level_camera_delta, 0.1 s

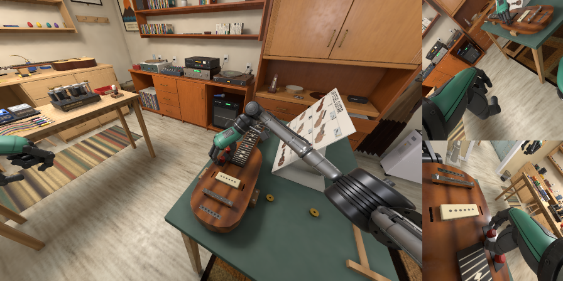R 47 405 402, -4 100 3, -96 -3 -27, 36, tips 15 22 124, 23 75 125, 6 71 125, -10 40 65, -22 39 59. L -449 288 229, 0 100 0, -68 0 -73, 13, tips 17 -27 106, 17 -67 108, 6 -43 74, -10 -40 66, -21 -39 59. Base. Head 0 30. Camera 1293, 0 61 79, 100 0 0

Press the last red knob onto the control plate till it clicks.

R500500500500500500497t500500500i501496500m500500500r500500501l500500500 L500500500500500500501t500500500i500501499m500499499r500500500l500500500 B500500500
